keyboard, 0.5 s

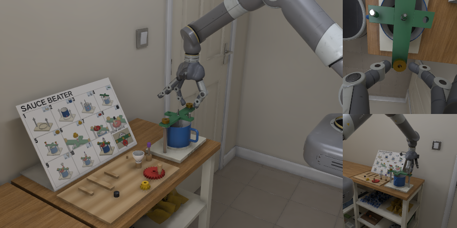R 89 496 1357, 0 100 0, -88 -1 48, 37, tips 0 -31 176, 30 125 157, 0 29 178, -30 124 157. Camera 669, 1 38 93, 100 -3 0

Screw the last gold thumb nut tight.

> s1 q46 x26 thumb 0 6 0 middle 0 -8 0
